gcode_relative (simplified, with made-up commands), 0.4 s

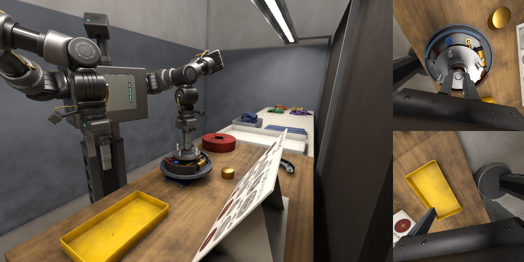R 477 -206 190, 0 0 -100, -100 0 0, 110. L 474 149 146, 0 0 -100, 95 -33 0, 23. Base. Camera 1037 -368 425, -67 69 -27, 71 70 2

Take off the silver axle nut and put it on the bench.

T2 G91 G1 X0.6 Y-0.7 Z0.2 A-0.4 B-0.2 C44.1 S0.0
